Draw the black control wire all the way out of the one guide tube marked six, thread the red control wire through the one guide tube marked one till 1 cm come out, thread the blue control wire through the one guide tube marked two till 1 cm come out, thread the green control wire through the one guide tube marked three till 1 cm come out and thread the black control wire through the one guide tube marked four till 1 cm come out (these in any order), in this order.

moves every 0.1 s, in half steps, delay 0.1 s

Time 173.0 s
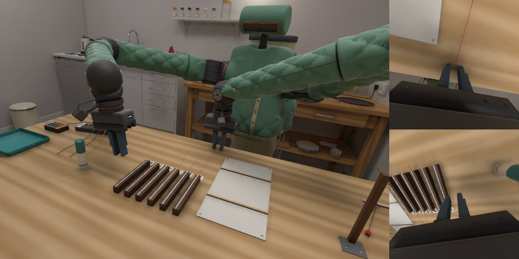C524 R453580381513599494408514536016e403515502 L530596427500600499407500537018e620488357

L501498499501500501482
hold
hold
hold
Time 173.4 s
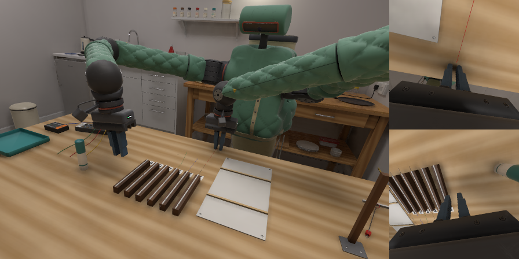C524 R453580380513599495408514536016e403515502 L531596428500600500407500537000e621489357

L500496497
L493496479
L485494456
L477494436e518514493
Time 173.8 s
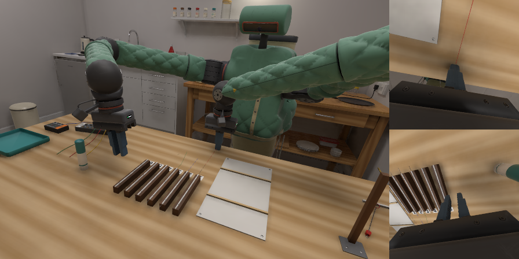C524 R453580381513599494408514536016e403515502 L530596426500600500407500537000e622489357

L471492422e517516495
L470492420e516516493
L473494426e513520493
L477492439e506516494
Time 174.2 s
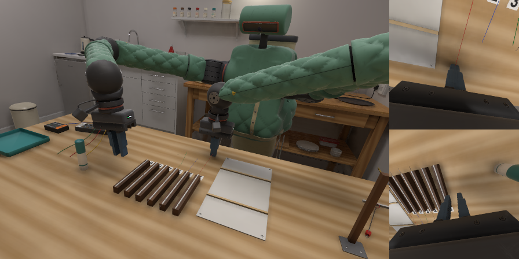C524 R453580381513599494408514536016e403515502 L524595411500600500407500537000e626491356

L485494453
L492494469
L496496484
L500494500
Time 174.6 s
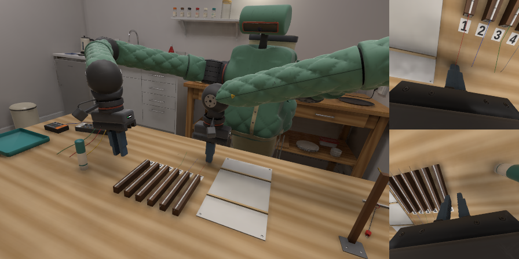C524 R453580381513599494408514536016e403515502 L520594400500600500407500537000e628493355

L506492511
L507492513
hold
hold
